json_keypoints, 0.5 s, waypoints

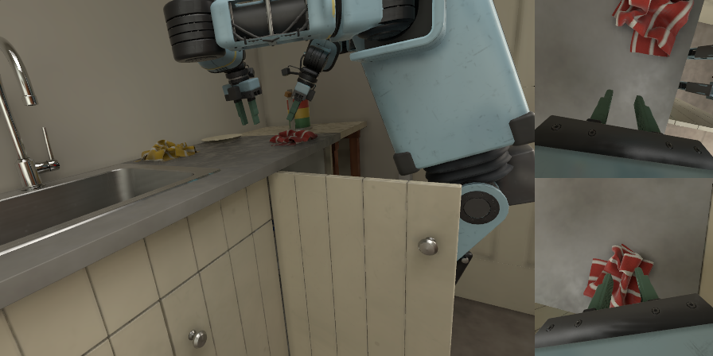R 422 -82 1000, 47 15 -87, 36 -93 3, 39. L 465 112 1012, -2 -21 -98, -100 8 0, 38. Base. Camera -70 836 1064, 54 -80 -26, -84 -53 -12
{"right": {"points": [365.0, -100.6, 1104.4, 411.2, -54.6, 999.3, 432.6, -109.6, 1001.3]}, "left": {"points": [466.5, 136.4, 1129.1, 435.6, 114.0, 1011.7, 493.8, 109.0, 1011.8]}, "base": [0.0, 0.0, 0.000]}

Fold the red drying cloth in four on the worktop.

{"right": {"points": [403.4, -114.5, 1130.8, 413.5, -63.7, 1018.6, 455.2, -105.5, 1019.0]}, "left": {"points": [466.5, 136.3, 1129.3, 435.5, 113.9, 1011.9, 493.7, 109.0, 1012.0]}, "base": [-0.3, 0.0, 0.000]}
